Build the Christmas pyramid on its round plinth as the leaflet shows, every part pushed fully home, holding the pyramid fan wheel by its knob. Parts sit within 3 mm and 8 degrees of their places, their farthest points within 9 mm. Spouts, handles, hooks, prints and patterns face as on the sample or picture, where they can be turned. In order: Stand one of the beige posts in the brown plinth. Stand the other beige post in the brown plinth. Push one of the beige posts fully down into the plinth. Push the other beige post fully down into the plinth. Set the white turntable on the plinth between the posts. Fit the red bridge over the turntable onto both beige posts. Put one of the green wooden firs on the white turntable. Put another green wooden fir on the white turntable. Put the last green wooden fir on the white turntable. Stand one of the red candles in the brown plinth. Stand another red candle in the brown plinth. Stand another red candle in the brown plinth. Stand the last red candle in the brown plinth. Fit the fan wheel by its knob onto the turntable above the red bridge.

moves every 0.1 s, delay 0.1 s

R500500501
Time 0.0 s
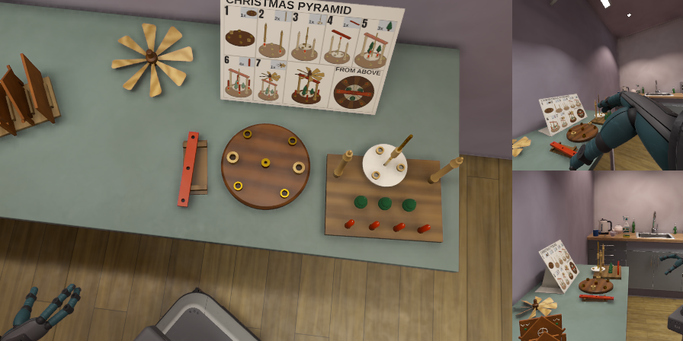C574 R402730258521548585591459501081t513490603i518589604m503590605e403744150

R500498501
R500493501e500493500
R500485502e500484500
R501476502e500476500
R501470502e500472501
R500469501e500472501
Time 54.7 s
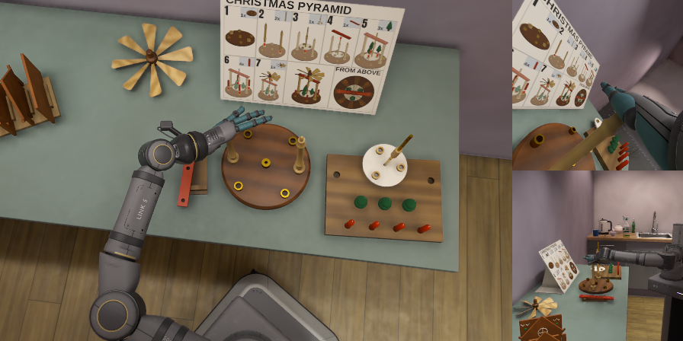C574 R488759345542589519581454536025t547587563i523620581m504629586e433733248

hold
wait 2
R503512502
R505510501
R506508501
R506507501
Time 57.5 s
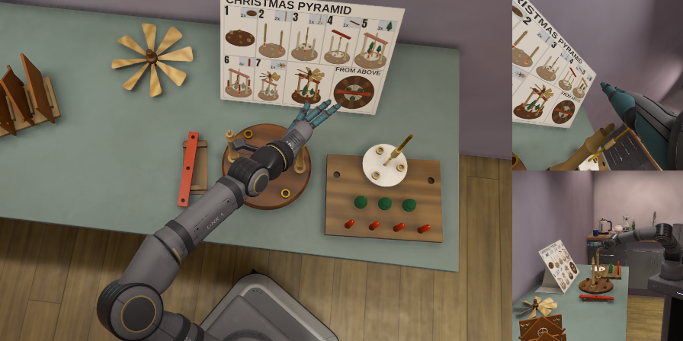C574 R527748342535588531566453559025t547587563i523620581m504629586e447699251

hold
R500502500
hold
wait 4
R500501501
R500503501
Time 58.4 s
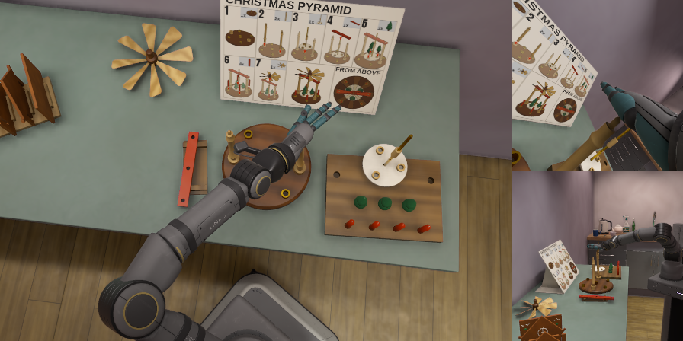C574 R527750342535588531566453559025t547587563i523620581m504629586e448699251

R500506501
R500507500
R500507500
R500507500
R500507500
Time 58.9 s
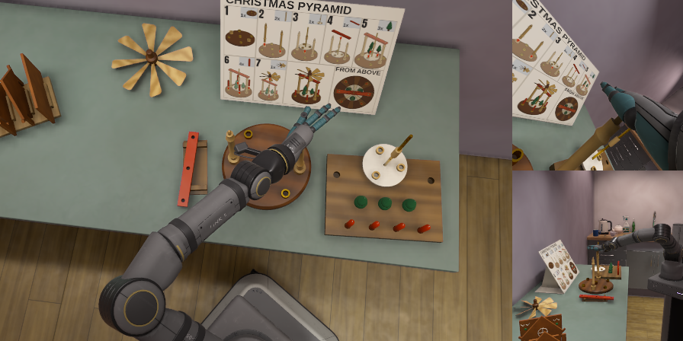C574 R527753342535588531566453559025t547587563i523620581m504629586e447700252

R500507500
R500506500
R501505500
R503504499
R505504497
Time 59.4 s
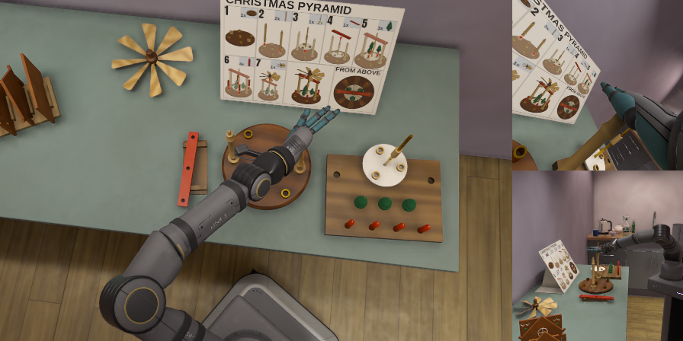C574 R527755342535588531566453559025t547587563i523620581m504629586e448701253

R506504496
R506504496
R506505497
R505506497
R504508498
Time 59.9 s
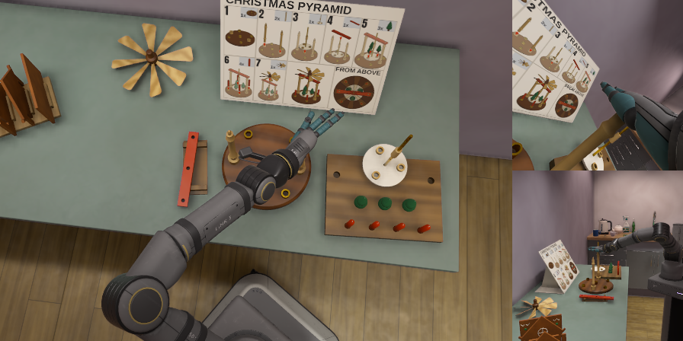C574 R530755340535588531566453559025t547587563i523620581m504629586e449699253

R502509499
R501511500
R500512500
R500513501
R500513501
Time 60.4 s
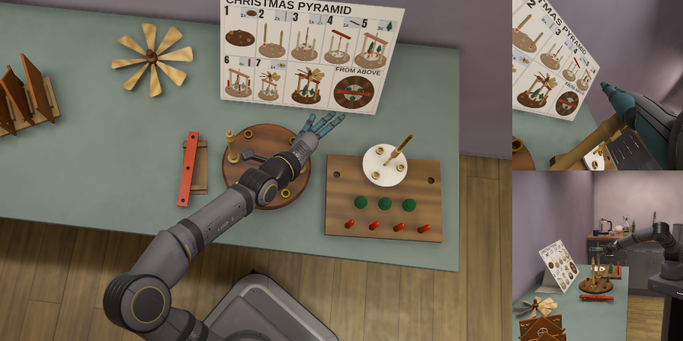C574 R530757339535588531566453559025t547587563i523620581m504629586e450699253

R501513501
R501513501
R500513501
R500513501
R500514501
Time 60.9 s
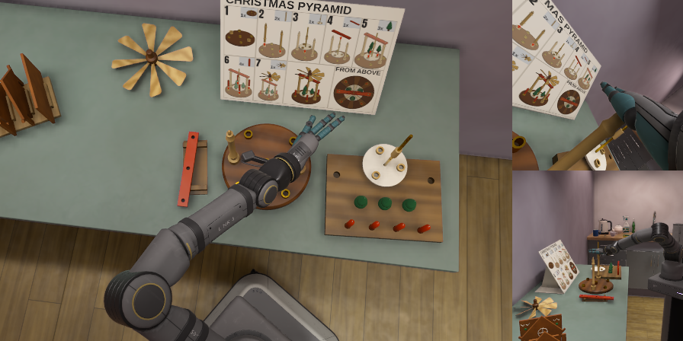C574 R530759339534588531566453559025t547587563i523620581m504629586e450699254

hold
hold
R500507501
R500499501
R501488502
R502476501502501499500
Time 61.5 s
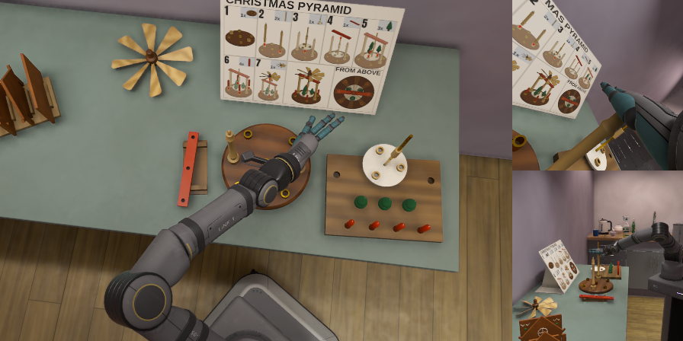C574 R530759339534589531566454559025t547587563i523620581m504629586e450699254

R509466499504504502500
R517465497507509505500
R525473496509514507500
R529482495510516509500
R529489495511517509500
